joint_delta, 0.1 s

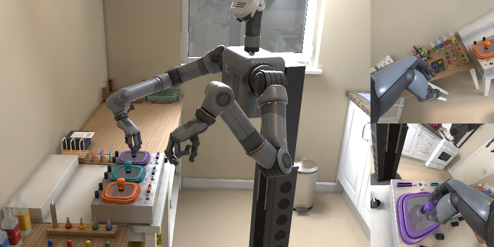R joints 43 50 -47 87 101 -82 -82, 528 -174 1011, 0 -1 -100, -44 90 -1, 25, tips 16 25 123, 25 68 125, 6 66 124, -13 40 66. L joints 6 37 29 130 46 -107 7, 456 438 1239, 0 -1 -100, -100 -1 0, 36, tips 17 -20 124, 26 -73 124, 6 -73 124, -13 -40 67. Torso joints 844. Base. Camera 735 1464 1767, -25 -90 -36, -96 26 1

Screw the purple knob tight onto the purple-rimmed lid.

R412569532627431680767485t501504499i500495499m500499499r500500498 L500500501497500502498501t500500500i500500500m500499500r500500500 B500500500
